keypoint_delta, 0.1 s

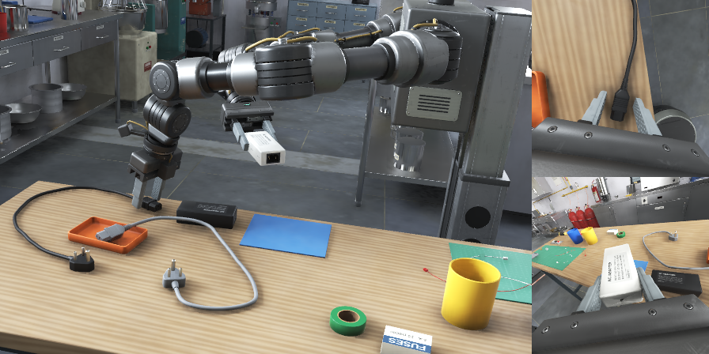R 14 405 1248, 33 37 -87, -94 4 -34, 55. L -222 533 1203, -23 96 15, 56 0 83, 47. Camera 555, 3 36 93, 100 -7 0

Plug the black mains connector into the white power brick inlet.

R500499500491501497510500504 L500504501499501500499501500
